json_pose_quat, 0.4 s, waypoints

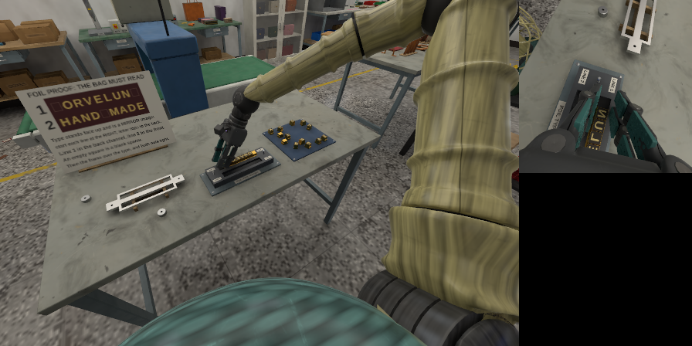R 669 -87 64, -9 49 -87, 98 20 1, 25. Base. Camera 126 -29 541, 65 -25 -72, -36 -93 0
{"arm": {"position": [0.669, -0.087, 0.064], "rotation": [0.197, -0.609, -0.750, -0.166], "gripper": 0.025}, "base": [0.000, 0.000, 0.000]}

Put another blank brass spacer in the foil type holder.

{"arm": {"position": [0.669, -0.089, 0.072], "rotation": [0.198, -0.606, -0.753, -0.165]}}
